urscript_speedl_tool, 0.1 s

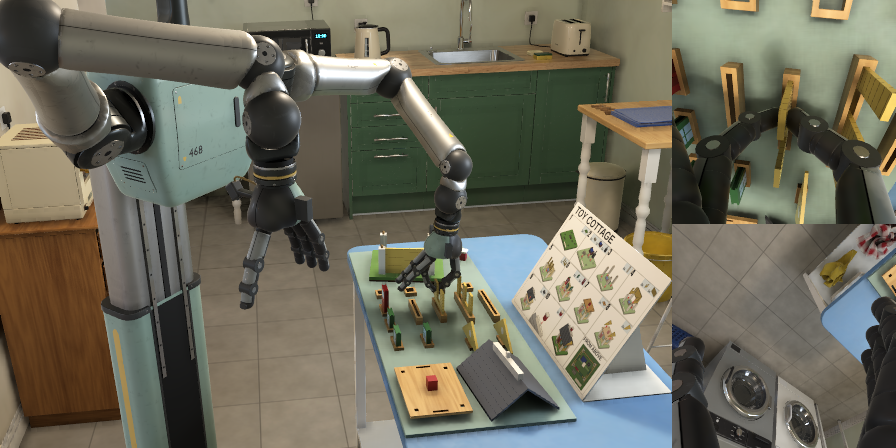R -92 480 948, 0 100 0, 57 0 82, 126, tips 0 -75 145, 23 74 147, 0 74 147, -23 74 147. L 228 849 1605, -11 99 -1, 99 11 11, 0, tips 0 9 144, 23 -93 137, 0 -8 146, -23 -96 135. Base. Camera 1722, -1 39 92, 100 3 0

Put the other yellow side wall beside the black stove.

speedl(in_tool([0.000, 0.000, 0.000, 0.00, 0.00, 0.00]), a=5) # right
rq_move(0) # right
set_thumb([0.000, 0.000, 0.000]) # right
set_index([0.000, 0.000, 0.000]) # right
set_middle([0.000, 0.000, 0.000]) # right
set_ring([0.000, 0.000, 0.000]) # right
speedl(in_tool([0.000, -0.007, -0.070, 0.00, 0.00, 0.00]), a=5) # left
rq_move(254) # left
set_thumb([0.000, 0.000, 0.000]) # left
set_index([0.000, 0.000, 0.000]) # left
set_middle([0.000, 0.000, 0.000]) # left
set_ring([0.000, 0.021, 0.009]) # left
set_base([0.000, 0.000, 0.00])
